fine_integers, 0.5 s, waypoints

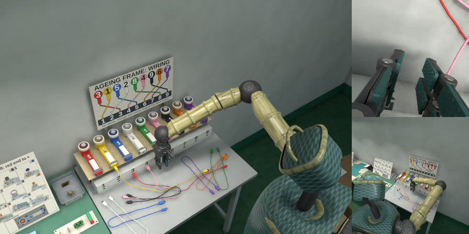R 783 -61 77, 1 3 -100, 28 96 3, 29. Camera -10 711 1464, 49 -54 -68, -73 -69 2
78257,-6090,7667,4452,31022,428,2907

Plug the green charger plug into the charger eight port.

72897,-19427,7366,9774,29784,196,4320
